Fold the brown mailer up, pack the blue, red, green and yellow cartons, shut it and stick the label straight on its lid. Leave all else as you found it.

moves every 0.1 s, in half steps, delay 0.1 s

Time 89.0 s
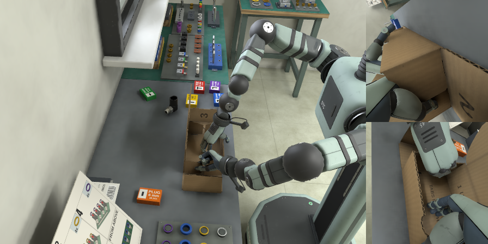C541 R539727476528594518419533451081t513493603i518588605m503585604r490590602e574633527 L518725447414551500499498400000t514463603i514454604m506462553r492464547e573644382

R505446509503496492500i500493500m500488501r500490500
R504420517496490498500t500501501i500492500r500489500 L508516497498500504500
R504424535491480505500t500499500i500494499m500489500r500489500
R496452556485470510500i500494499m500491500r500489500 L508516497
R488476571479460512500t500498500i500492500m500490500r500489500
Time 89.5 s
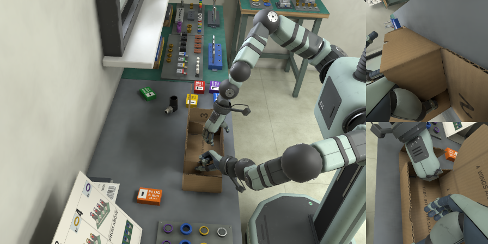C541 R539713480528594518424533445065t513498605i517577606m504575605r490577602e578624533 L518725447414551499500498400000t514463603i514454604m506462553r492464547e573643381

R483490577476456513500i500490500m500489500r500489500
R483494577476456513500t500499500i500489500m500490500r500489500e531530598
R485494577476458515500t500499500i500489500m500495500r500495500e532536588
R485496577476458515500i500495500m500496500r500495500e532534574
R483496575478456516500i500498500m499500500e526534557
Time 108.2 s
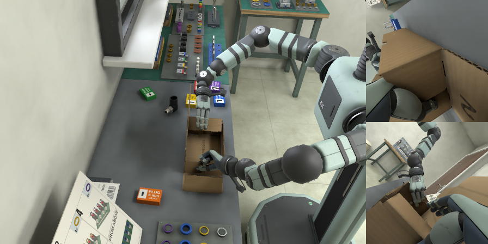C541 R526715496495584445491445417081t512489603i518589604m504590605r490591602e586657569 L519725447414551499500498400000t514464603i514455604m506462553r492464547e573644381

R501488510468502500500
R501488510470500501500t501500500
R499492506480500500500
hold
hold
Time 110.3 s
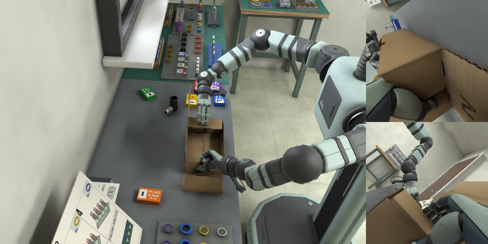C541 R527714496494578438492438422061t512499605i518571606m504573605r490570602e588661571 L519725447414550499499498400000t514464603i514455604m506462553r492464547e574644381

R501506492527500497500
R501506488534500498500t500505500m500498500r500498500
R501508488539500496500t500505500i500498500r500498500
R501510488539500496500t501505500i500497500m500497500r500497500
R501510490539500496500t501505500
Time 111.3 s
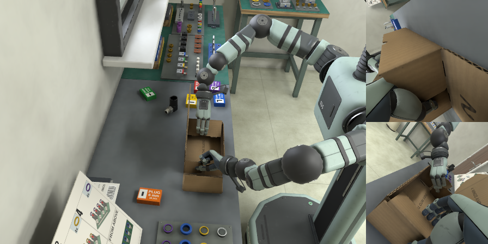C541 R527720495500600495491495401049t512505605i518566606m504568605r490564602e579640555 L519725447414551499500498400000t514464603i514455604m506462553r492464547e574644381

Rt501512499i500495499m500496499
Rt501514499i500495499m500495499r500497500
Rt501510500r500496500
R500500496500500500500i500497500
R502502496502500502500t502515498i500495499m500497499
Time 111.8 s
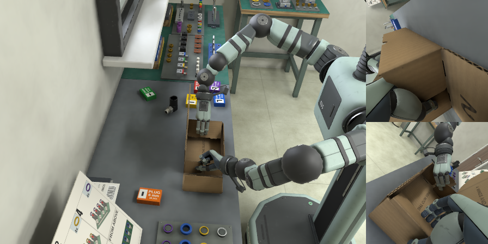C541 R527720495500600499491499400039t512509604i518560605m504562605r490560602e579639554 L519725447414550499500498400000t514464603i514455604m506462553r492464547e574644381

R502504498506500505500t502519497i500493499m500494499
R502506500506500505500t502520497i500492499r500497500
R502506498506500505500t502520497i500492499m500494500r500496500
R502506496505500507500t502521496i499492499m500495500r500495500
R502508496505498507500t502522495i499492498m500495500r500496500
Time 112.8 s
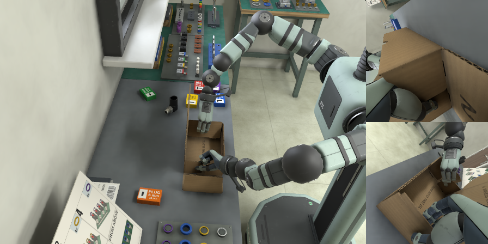C541 R527723498489599507490506401017t512521604i517549604m504550604r490550602e580636554 L519725447414550499500498400000t514464603i514455604m506462553r492464547e573644381

R504520502497500510500t503524492i500491497m500496498
R504522504497498510500t503524492m500495498
R503524506497498508500t503525491i499490496r500499500
R503526506495498506500
R503528506495500506500t504525490i499488495m500495498
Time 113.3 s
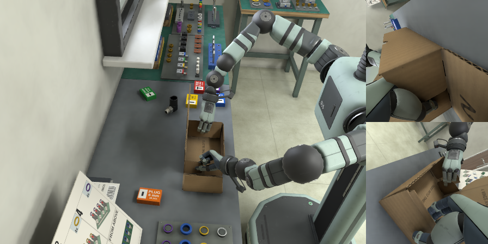C541 R527724498480598505490503401013t512524603i518549604m504550604r490550602e582636557 L519725447414550499500498400000t514464603i514455604m506462553r492464547e573644381

R503528506497500506500t504525490r500496498
R503528506497498506500t505528488i500484494m500492497r500495498
hold
Rt505528488i500484494m500492498
Rt506528487m501492497
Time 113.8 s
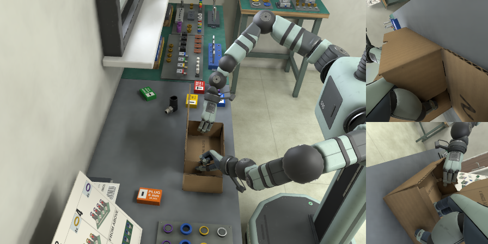C541 R528725499473596502491499400007t511527602i517547603m503548603r490548602e583638561 L519725447414550499500498400000t513464603i514455604m506462553r492464547e573644381

Rt506529486i499484493
hold
Rt506531485i500483492r501496499
hold
hold
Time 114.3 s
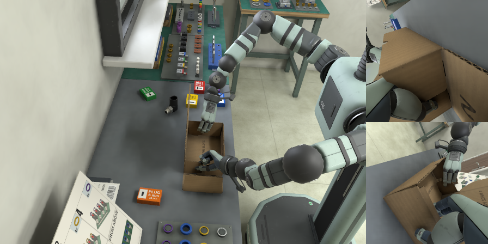C541 R528725499473596502491499400006t511528602i517546603m504547603r490547601e583638561 L519725447414550499500498400000t513464603i514455604m506462553r492464547e573644381

R502524502495498507500t506529486i501485492
R504524504492496517500t505522491i501489495m500495498r500497499
R503524506491496523500t504517494i502492497m500497499
R501522506491496523500t504514496i502493498m500497499r500498499
R501522506489496523500t503511497i501494498m500498499
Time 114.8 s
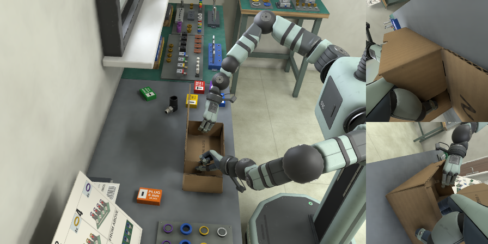C541 R528725499465593497493494400006t510528602i516546603m504547604r490547602e585640565 L519725447414550499500498400000t513464603i514455604m506462553r492464547e573644381

R503520506489494523500t503509498i500495498
R503518508491494523500t503508498i499495498m500498499r500498499
R501518508491494523500t503507499
R501522508492496519500t502506499i500495498r500498499
R501528506495498511500t502505499m500498499
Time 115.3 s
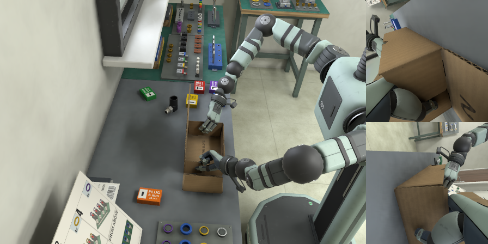C541 R528726500444581485502484401008t511528602i517548604m504548604r490548602e589647571 L519725447414551499500498400000t513464603i514455604m506462553r492464547e573644381

R501532506i500495499
R501538506i500496499m500498500
R501544506
R501548506t502505499r500499500
Re498534502
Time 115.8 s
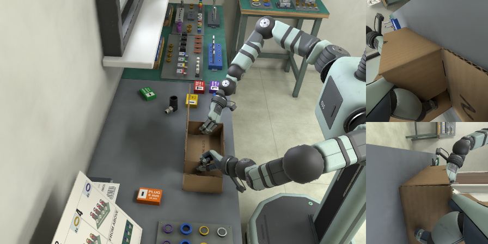C541 R527727500440578482503480402006t511527603i518546604m504547604r490548602e589650572 L519725447414550499500498400000t513464603i514455604m506462553r492464547e573644381

R501546506504500502500
hold
Rr500499500
R501544508i499499500
R501538508t502505499
R501528506r500498499
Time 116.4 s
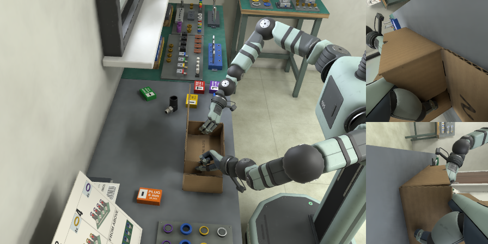C541 R527727500441579482503480402007t511527603i518545604m504547604r489547602e590651573 L519725447414550499500498400000t513464603i514455604m506462553r492464547e573644381

R501520506t502506499i500497500m500498500
R501512506
R501504506t502506499
R501498506t502507499i500496499m500497499
R502498504
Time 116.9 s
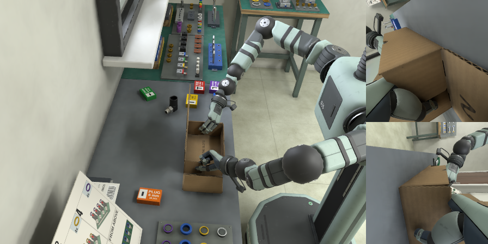C541 R528727500441579483503482402006t511527603i517546605m504547605r489547602e590650573 L519725447414551499500498400000t513464603i514455604m506462553r492464547e573644381

R502498504i500495498m500496499
Rt501507498i500494498
Rt501508498m500495498
R500500504t501512496i499492497m500494497
Rt502523490i499485493m500491495r501496498
Rt505535480i498478488m500487493r501494498
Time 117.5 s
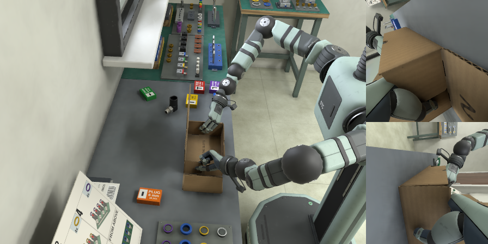C541 R528727500440578483504482402005t512528604i518546605m504546605r489548602e590649573 L519725447414551499500498400000t513464603i514455604m506462553r492464547e573644381

Rt505535480
Ri502477488m501487493
Rm502486493r501494497
hold
hold
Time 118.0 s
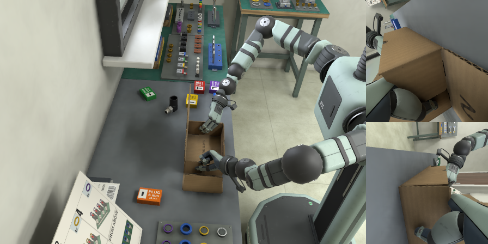C541 R528727500440578484504482402003t512530603i517545605m504546605r490547602e590649573 L519725447414551499500498400000t513464603i514455604m506462553r492464547e573644381

hold
R500506504
R500512504
R500518504
R500524504i499478487m500487492r500495498
R499530506
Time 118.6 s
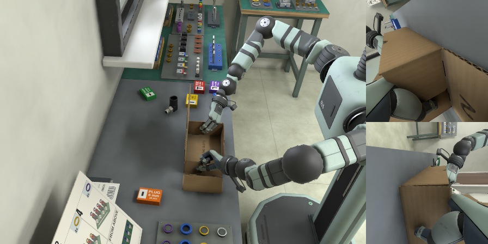C541 R528727500439578483504481402003t512529603i517544605m504545606r490547602e590650573 L519725447414550499500498400000t513464603i514455604m506462553r492464547e573644381

R499536506t506535479m500488493
R499542506
R499548506
hold
hold
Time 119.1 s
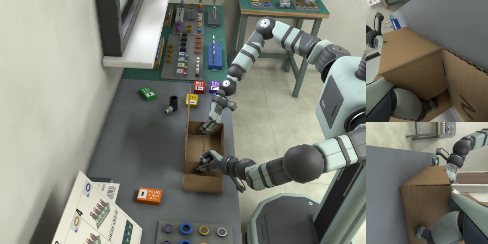C541 R528727500439577482503480402003t511529603i517544605m504545605r489547602e590651573 L519725447414550499500498400000t513464603i514455604m506462553r492464547e573645381

R499548506t506533482i499481489m500489494
Rt505528487i499484492m500491495r501496499
R499550506t505525489i499486493m500492496r501497499
Rt504522491i500488494m501493496
Rt504520492i499489495m501493497
Rt504519493
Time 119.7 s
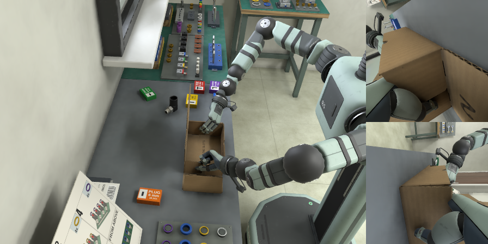C541 R528727500440578482503480402003t511528603i520544605m504545605r490547602e590651573 L519725447414550499500498400000t513464603i514455604m506462553r492464547e573645381

Rt504518494i496491496m500494497r500498499
Rt504517494
Rt504516495m500495497
R499544506t504514496i500492497m500495498
R499538506t504513496i500493497
R499534506t503512497r500499500
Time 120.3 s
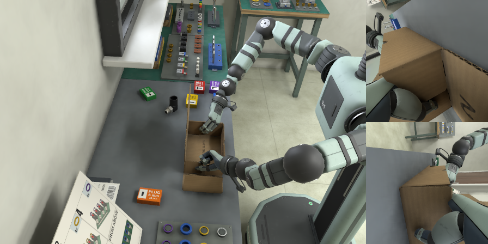C541 R528727500441578482503480402004t510528603i517544605m504545605r490547602e590650573 L519725447414550499500498400000t513464603i514455604m506462553r492464547e573645381

R499528506m500496498
R501522506t503511497i500494498
R501518506r500498499
hold
hold
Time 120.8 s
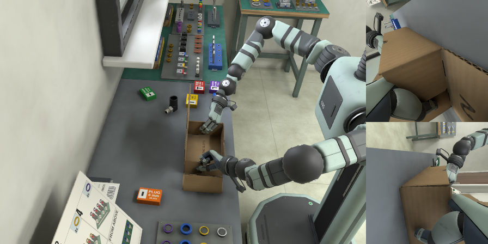C541 R528727500441579483503481402005t511528603i517545605m503546605r489547602e590650573 L519725447414551499500498400000t513464603i514455604m506462553r492464547e573644381

Rt503514496i500491497m501494498
Rt505526489i499484492m501491495r501496498
Rt507536480i498478488m501487493r501494498
Ri498478487
Rt507536479i498477487m500486493
hold
Rr501494497
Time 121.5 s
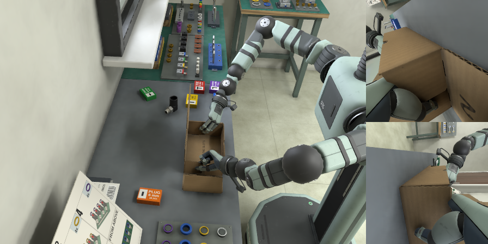C541 R528727500440578483503481402003t511529603i518544605m506545606r490547602e590650573 L519725447414551499500498400000t513464603i514455604m506462553r492464547e573644381

hold
L500500500500500500500
hold
hold
hold
hold
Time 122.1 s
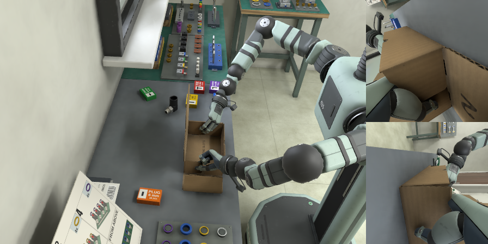C541 R528727500440578483503481402003t511529603i518544605m507545606r490547602e590650573 L518724447414551499500498400000t514464603i514455603m506462553r492464547e573644381

L504510498498502498500t503479489i505524486
L508516497499504494500t501495498i501506498
L508516497499504492500t501500500i500499500
L508514497497502490500t501501500
L506512499497502490500
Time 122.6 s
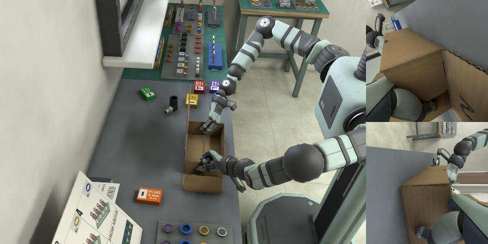C541 R528727500440578483503481402003t511529603i518544605m507545606r490547602e590650573 L519725447416554500498498400000t512465604i514454604m506462553r492464547e574643381

L504508498499502492500t501500500i500500499
L502510498500502502500t502502500i500497500
L502514498501502512500
L500516498500500514500t502502499
L498522496499500510500t501501499i500501500
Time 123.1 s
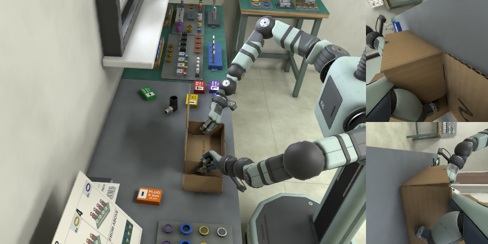C541 R528727500440578483503481402003t511529603i518544605m507545606r490547602e590650573 L520726447417556501497498400000t514468604i514451604m506462553r492464547e573642381

L496524496499502508500
L494526495i500503500
L494526497t499500500
L492526497
L489528495
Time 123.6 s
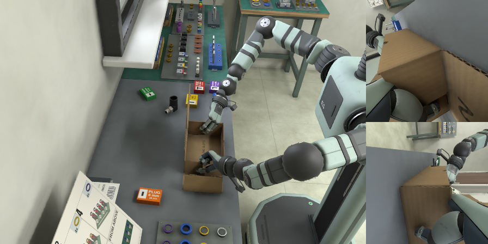C541 R528727500440578483503481402003t511529603i518544605m507545606r490547602e590650573 L519726447416555501498498400000t515469603i514452604m506462552r492464547e573643382

L487528494
Lt500499500
Lt500498500
Lt500497499
Lt500496499m500500504
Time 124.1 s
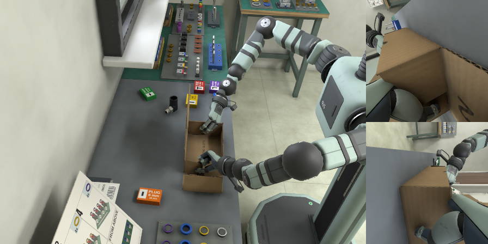C541 R528727500440578483503481402003t511529603i518544605m507545606r490547602e590650573 L518726448416555501498498400000t514471604i514453604m506462550r492464547e573644382

Lt498501501i499497502m499501514r500502509
Lt499502501i500500502m499501513
Lt499502501i500502501
Lt499501500i500506500m500500510
Lt500496499i501506498
Lt501483494i503516493m500500507r500500499
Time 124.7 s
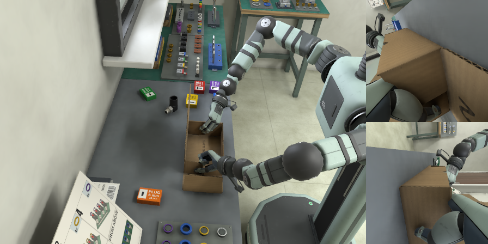C541 R528727500440578483503481402003t511529603i518544605m507545606r490547602e590650573 L518726448416554502497498400001t513473605i514454606m505464553r492466555e573644382

Lt504470486i506526483m500499505r500500497
Lt505463477i507531475m501499503
L491530493497500506500t505464478i507529477m501499502
Li507529477m500500501r500500498
Lr500500498
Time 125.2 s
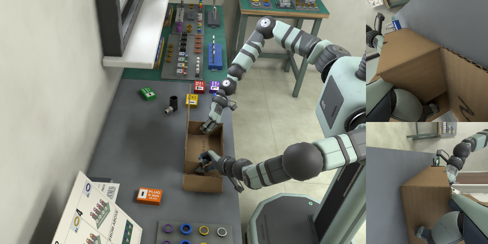C541 R528727500440578483503481402003t511529603i518544605m507545606r490547602e590650573 L518726448416554501498498400000t513469604i515460603m505462552r492466553e573644382

Lm500500501r500500498
Lt506464478r500500498
Rt506534481i498479488m498487493r500495498
R501514506t505527487i498483491m497490494r500496498 Lr500500498
R499508506t504522491i499486494m499491496
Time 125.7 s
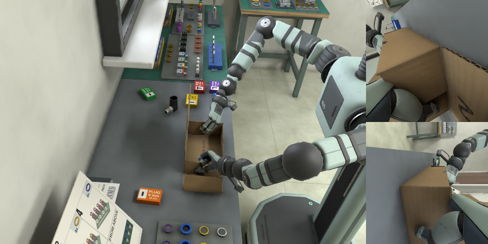C541 R528727500440578483503481402003t511529603i518544605m503545606r490547602e590650573 L518726448416554501498498400000t513469604i515461603m505462551r492466550e573644382

R499512506t504519493i499488495r500497499 L493528495
R500518504t503516494i498489495m502492496 Lr500499499
R500526504t503515495i497490495m500493496
R499532506t502514496i497491496
R499540506t503513496i498492497m500494497
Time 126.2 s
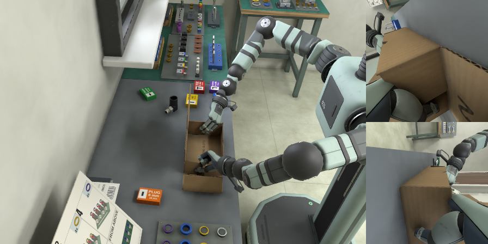C541 R528727500440578483503481402004t511528604i518545605m503545606r489547602e590650573 L518726448416554501498498400000t513469604i515460603m505462552r492465548e573644382

R499544506t503512496m501495497 Lr500499499
R499546506i500493497
Rt504512497m501495498
R499544508
Rt504511497
Lt504470484i505524483
R499540508 L490526497496502496500t501488496i502510495
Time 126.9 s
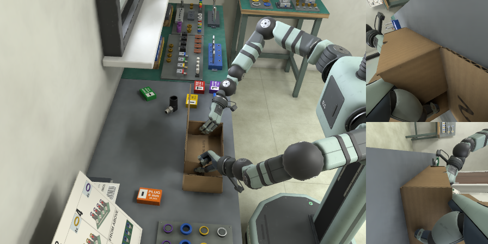C541 R528728500440578482503480402005t510528604i518544605m504545606r489547602e589650572 L518726448416554501498498400000t513469604i515460603m505462552r492464547e572644383

R499536508 L490524497496502485500t500501500i500499500m500500501
R499530506 L488520497496502479500m500500501
R499526506 L488518497497500475500m500500501
L490514497498500484500t502499500i500499500
Lt502500499i500496500m500500501
